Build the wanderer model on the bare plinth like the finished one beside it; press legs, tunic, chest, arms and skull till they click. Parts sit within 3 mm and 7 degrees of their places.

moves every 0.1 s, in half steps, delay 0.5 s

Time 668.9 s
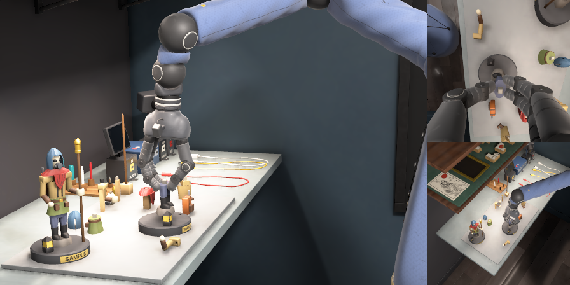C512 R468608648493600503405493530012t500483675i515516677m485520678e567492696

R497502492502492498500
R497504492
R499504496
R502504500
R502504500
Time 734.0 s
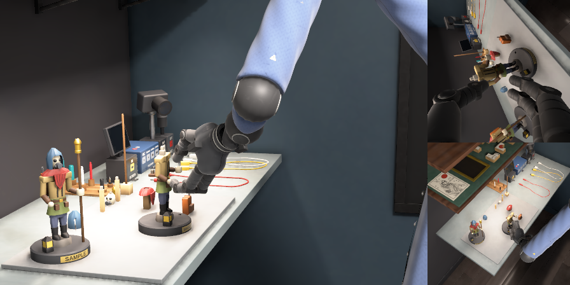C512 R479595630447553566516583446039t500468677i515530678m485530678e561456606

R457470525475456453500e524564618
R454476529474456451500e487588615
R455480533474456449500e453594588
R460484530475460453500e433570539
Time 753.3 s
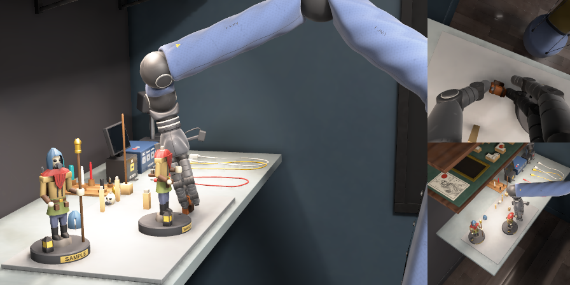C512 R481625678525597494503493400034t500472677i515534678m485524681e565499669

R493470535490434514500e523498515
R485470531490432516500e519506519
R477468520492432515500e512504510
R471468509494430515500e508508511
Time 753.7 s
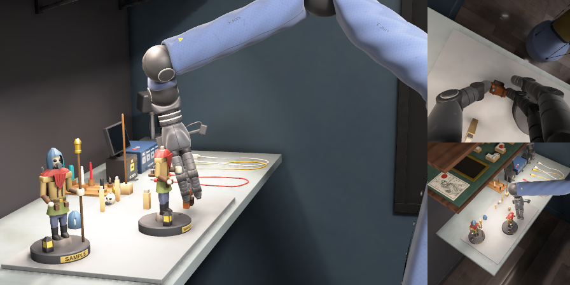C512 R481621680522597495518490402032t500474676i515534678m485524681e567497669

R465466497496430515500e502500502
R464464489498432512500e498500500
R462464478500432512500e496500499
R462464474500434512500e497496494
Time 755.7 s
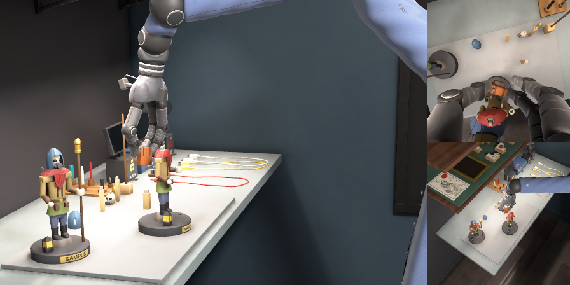C512 R454587657482598504541504591032t500475676i515534678m485525681e580482666

R501508494502488502500
hold
R502496498
hold
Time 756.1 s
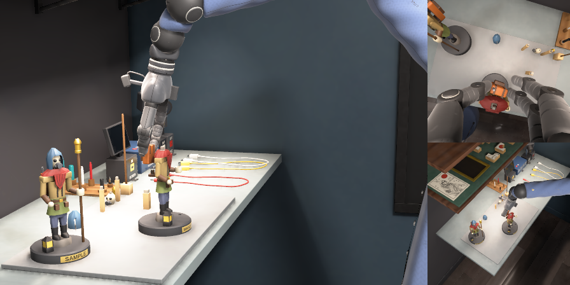C512 R458586651475597506502495600032t500475676i515534678m485525681e586477666

hold
hold
R501498496504500497500
R503500495508498497500
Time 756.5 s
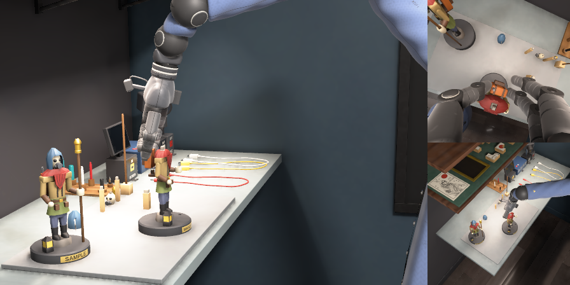C512 R458587650474597505497494600032t500475676i515534678m485525681e587478666

R505500495508498497500
R505500495508500499500
R504502497
R501504496
R500504498
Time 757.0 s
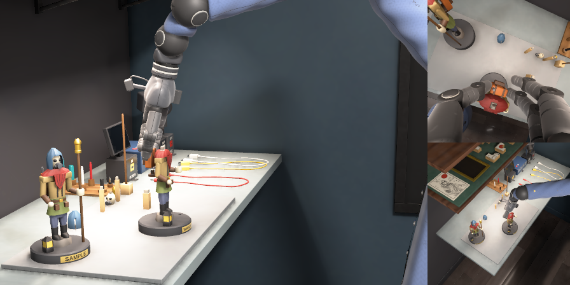C512 R458587651475597506497493600032t500475676i515534678m485525681e586477666

R500504498
R501504496
R501506496e492518511
R502506498e491526518
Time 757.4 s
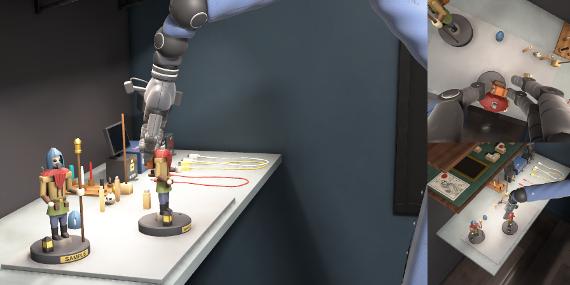C512 R459588650476596511496488599032t500475676i515534678m485525681e585476664

R500506498e491526520
Re492518513
hold
hold
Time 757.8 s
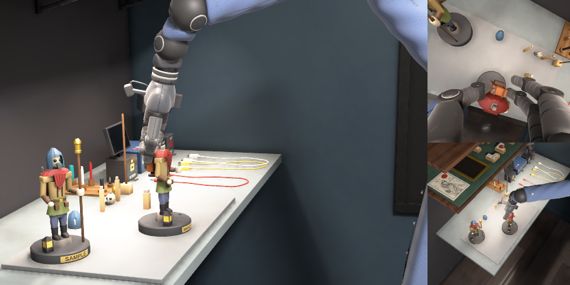C512 R459590650476596511496488599032t500475676i515534678m485525681e584477664

hold
R502498498t500499500m500497499
Rt500499500m500499500
Rt500499500i500502500m500502500
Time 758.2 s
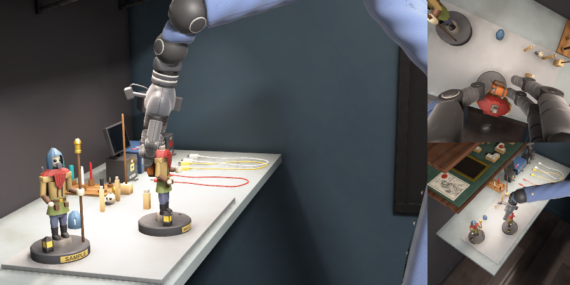C512 R459591650476597511497488599032t500475676i515534678m485525681e584480667

Rt500498500i500503500m500503500
Rt500496500i500505500m500505500
Ri500502500
Ri500498500
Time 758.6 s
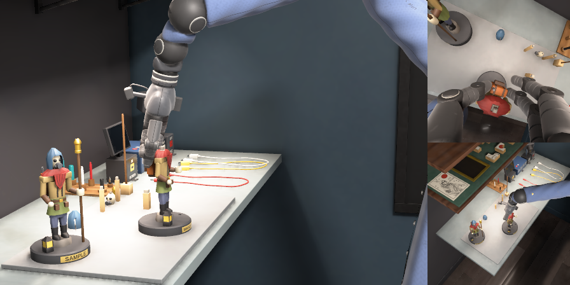C512 R459591650476596511496488599032t500475676i515534678m485525681e584480667

Ri500495500
R501494496i500493500
R503486495
R505478495
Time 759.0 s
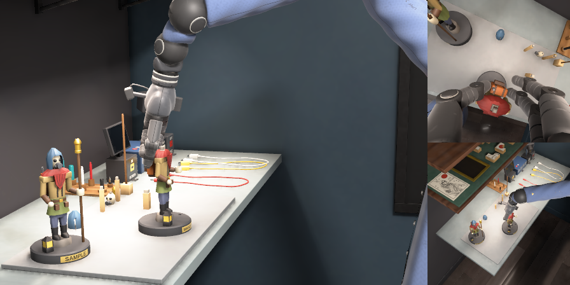C512 R459592650476596511496488599039t500471676i515537678m485529681e584480667

R505472495
R507472495m500503498
R507476495
R503482495t500499500m500501497
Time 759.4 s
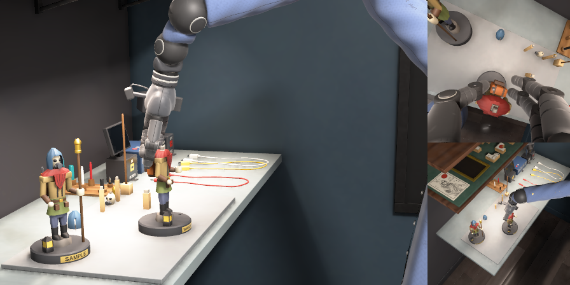C512 R459591650476596511496488599039t500469676i515532678m485530681e584480667

Rm500499498
Rm500498499
hold
hold
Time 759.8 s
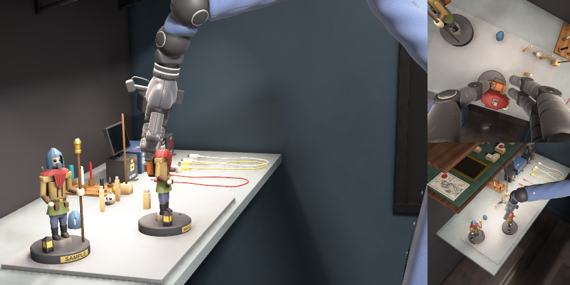C512 R460586650476596511496488599039t500469676i515530678m485531680e587478666

R503486495500504498500t500504500i500495500m500495500
R506476497498510498500m500495500
R499472506494522501500t500504500i500495500m500494500
R493476519490536500500t500504500i500496500m500496500
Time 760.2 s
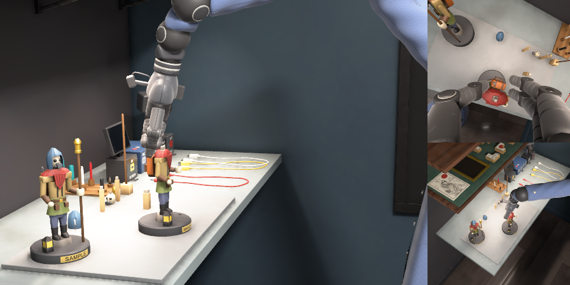C512 R460585650476596511496488599039t500469676i515530678m485531678e587477666

R481492533486550500500t500508498i500493498m500494498
R474510542486556498500t500502500i500498500m500498500
R471526547486558498500t500507498i500494498m500493498
R469532547488558498500t500498501i500502501m500501501
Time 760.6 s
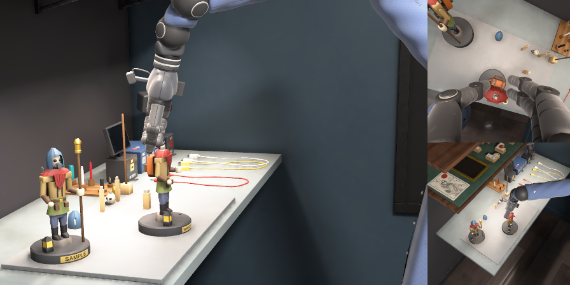C512 R461582650477597511502489599032t500472676i515526678m485527678e587476665

R469536547490556498500
R469540545491556497500i500503501e450546504
R469542547492554499500e450548504
R467540548492554499500
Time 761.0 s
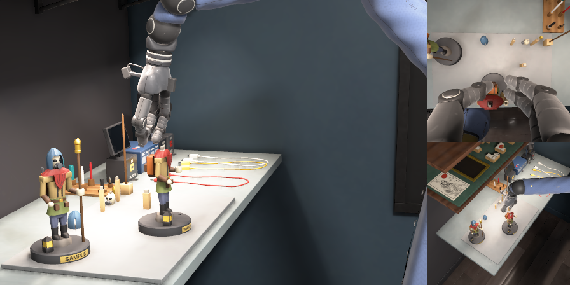C512 R457582658482598508537499593022t500477675i515522677m485522678e583480667

R467540548491554497500
R465540548493554497500
R463540550493552497500
R464536552495552497500
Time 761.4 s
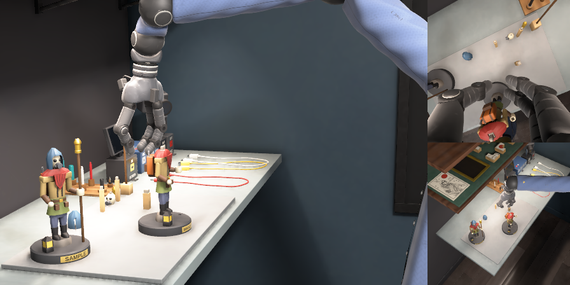C512 R450591669487599506572506569024t500476676i515523678m485522678e573490668

R462536552495550497500
R462536552495550497500
R460538553497550496500e409560445
R460538553499550494500e401562424
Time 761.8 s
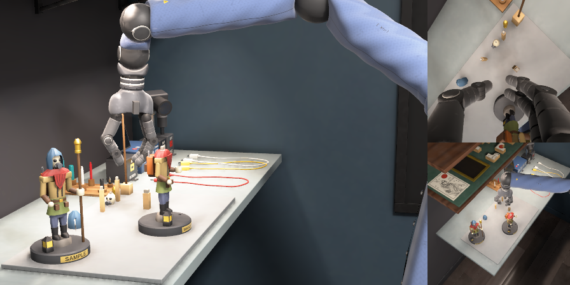C512 R441601681492600503595507530025t500476676i515523678m485523678e559503667

R463538546499546496500e401576424
R471542537499540496500e417588436
R483536521502528498500e443570456
R493524507502516500500e471546480
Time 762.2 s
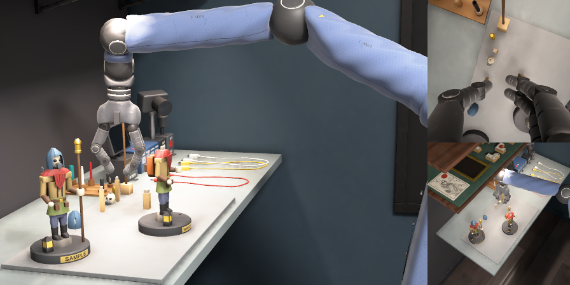C512 R434609692495600501600505497025t500476676i515523678m485523678e548513663

R502510500502508500500e487524492
Re491516493
hold
hold
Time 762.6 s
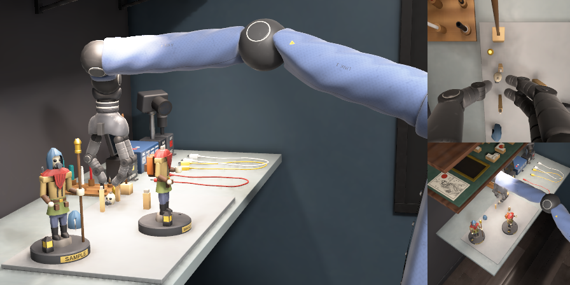C512 R427619701500600499594500465025t500476676i515523678m485523678e530526649

hold
R503498495
R503504495
R503512495
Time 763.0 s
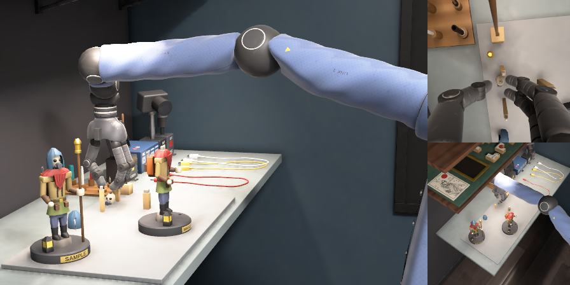C512 R426621702500600500592500461025t500476676i515523678m485523678e527530647

R504524497
R504532497
R504532497
R503522495
R503510495
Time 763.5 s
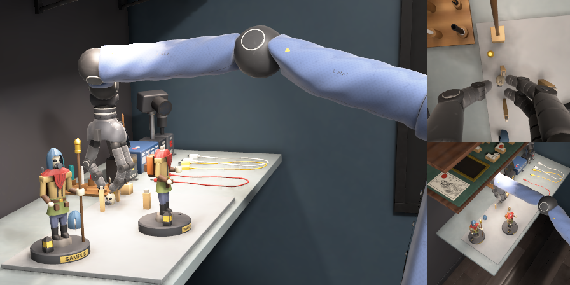C512 R426622702500600500592500461025t500476676i515523678m485523678e527530647

R505502495
hold
hold
hold
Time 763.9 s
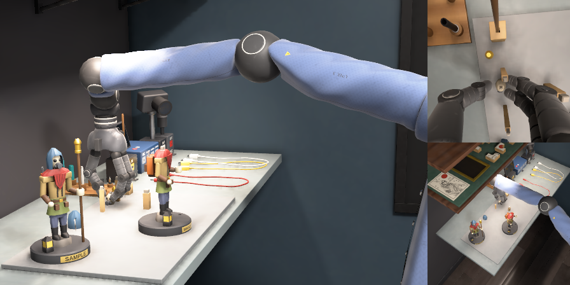C512 R426629702500600500592500461025t500476676i515523678m485523678e527533649

hold
hold
hold
R505498495
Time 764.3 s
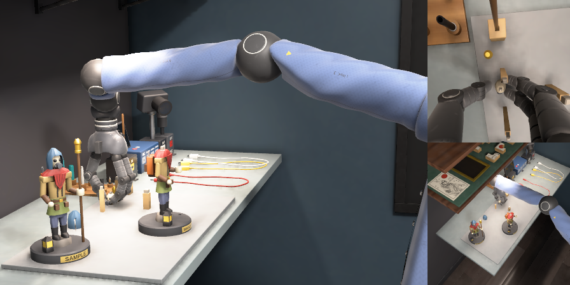C512 R426630702500600500592500461025t500476676i515523678m485523678e528533650

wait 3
Rt500504500i500495500m500495500
hold
Rt500504500i500495500m500495500
Rt500504500i500495500m500495500
Rt500504500i500495500m500495500
Rt500499500i500495500m500499500
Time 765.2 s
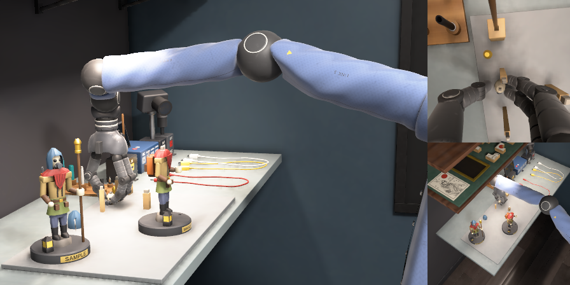C512 R426630702500600500592500461024t500476676i515522678m485522678e528533650

Rt500507498i500495498m500494498
Rt500522490i500484493m500482492
Rt500535481i500475487m500473487
Rt500529485i500479490m500477490
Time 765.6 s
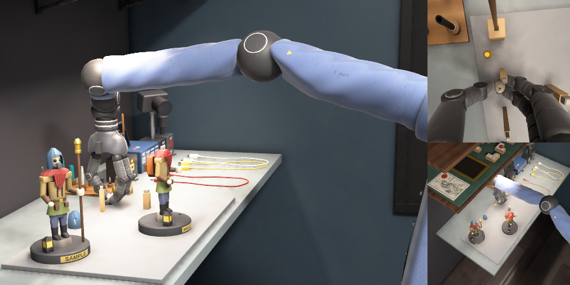C512 R426630702500600500592500461014t500480677i515517678m485517679e528533650

Rt500527486i500479490
Rm500477490
hold
hold
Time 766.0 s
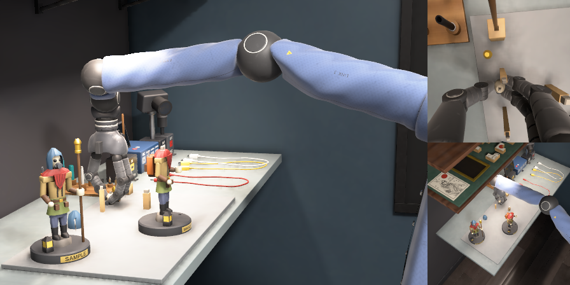C512 R426630702500600500592500461010t500482676i515515678m485515678e528533650

R503484495500498500500
R505470493500496500500
R518454483500486500500
R532446471500474500500
R548438458500466500500t500528485i500477489m500476489
R557440449500460500500t500532483i500474488m500473487
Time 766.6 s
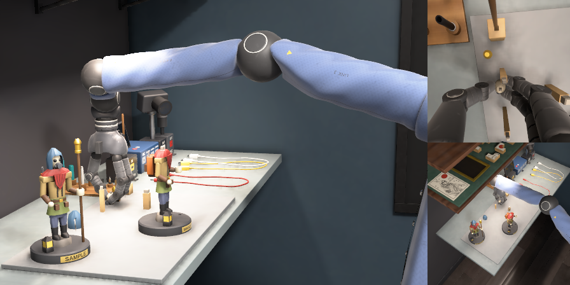C512 R426630702500600500592500461009t500483675i515515678m485515678e528533650

R559442446500458500500t500535480i500471486m500470485
R559444446500458498500t500537478i500470484m500469484
R557444449500456498500
R555444451498454498500
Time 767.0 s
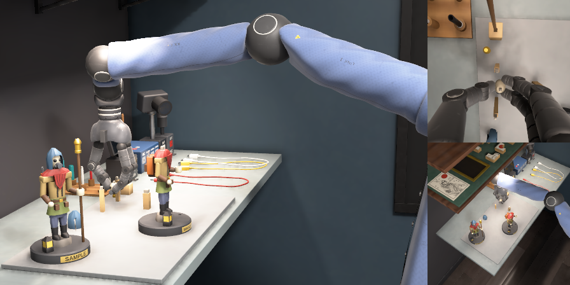C512 R430620698500600500596500474009t500483675i515515678m485515678e534523653

R553442451498454498500
R550440454500452498500
R543438453500450498500
R539438451499450496500
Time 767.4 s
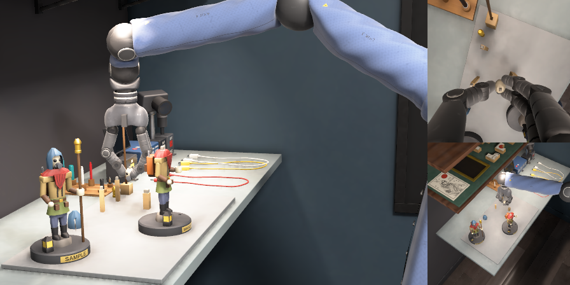C512 R444607686499600502600501509009t500483675i515515678m485515678e554501661

R537438452499450496500
R532438448500450498500e528460482
R530438443500450498500e524472488
R525442439500450498500e517470481
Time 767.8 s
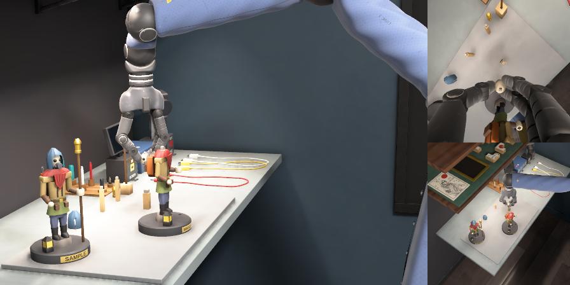C512 R455594677499600502590500543009t500483675i515515678m485515678e567487661

R520448434499450496500
R520458430499450496500
R516480435500456498500
R512498448500464498500
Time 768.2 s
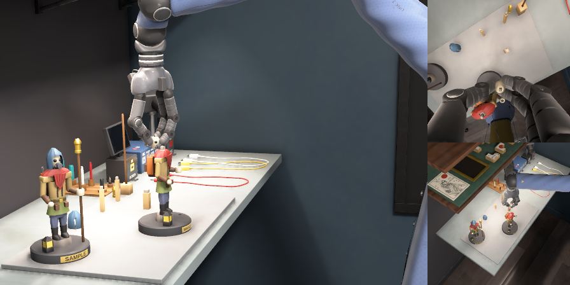C512 R461583667500600502571499570009t500483675i515515678m485515678e573478657

R507514469498474498500
R502520484498484498500
R501514494
R501504496500498500500
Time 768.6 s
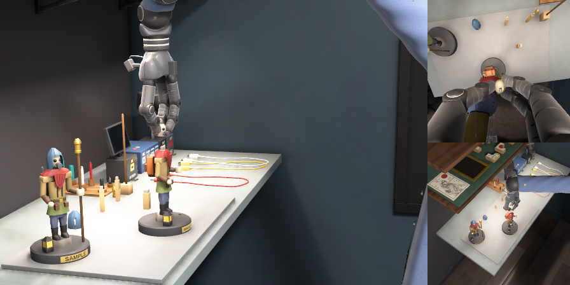C512 R466574652500600503538497593009t500483675i515515678m485515678e579469651

R501496496
hold
hold
hold
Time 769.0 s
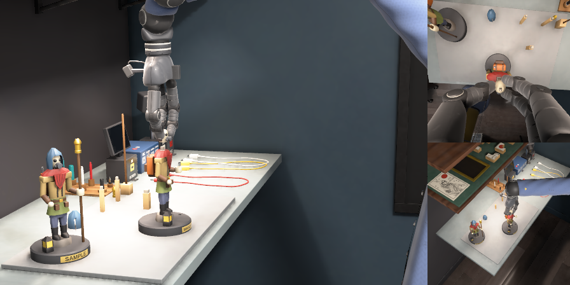C512 R467577648501600502525498597009t500483675i515515678m485515678e578469651

R500498498
R498498498
hold
hold
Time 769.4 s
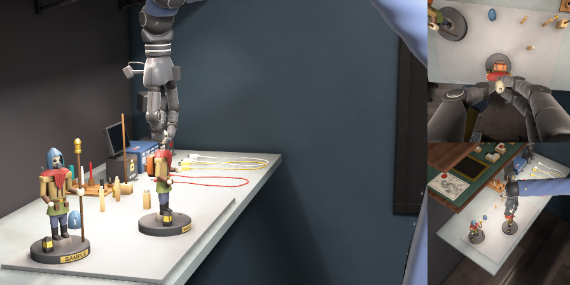C512 R467577648501600502525498597009t500483675i515515678m485515678e579469651

hold
R500502498
R500506498502500500500
R499506496
R499504496
R501504496
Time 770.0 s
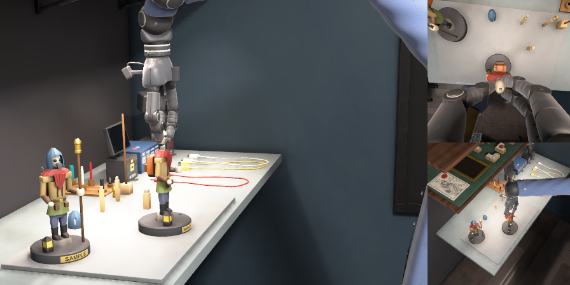C512 R467577648501600502525498597009t500483675i515515678m485515678e578469651

R502504498
R502504498
R499504496e492516513
Re492516513
